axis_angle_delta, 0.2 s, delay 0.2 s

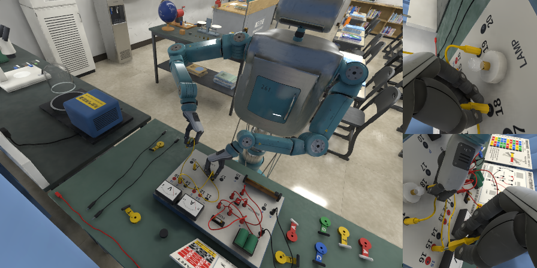R 491 -219 189, 44 -12 -89, 25 97 0, 4, tips 13 35 125, 24 54 127, 7 54 125. L 492 -81 63, 42 18 -89, -42 91 -2, 1, tips 11 -38 123, 24 -56 126, 6 -52 124. Base. Camera 986 91 793, -65 -33 -68, -52 85 8

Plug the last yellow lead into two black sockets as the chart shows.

right position: 0.1 0.0 0.0; rotation: 0.41 0.91 -0.11 0.1; gripper: 0.0; thumb: 0.2 0.9 -0.2; index: -0.2 -0.7 -0.2; middle: 0.0 -0.2 -0.1
left position: -0.2 0.5 -1.0; rotation: 0.66 0.72 0.22 1.2; gripper: 0.0; thumb: 0.7 -2.1 -0.8; index: -0.3 1.2 -0.4; middle: -0.1 0.9 -0.4
base: 0.0 0.0 0.0
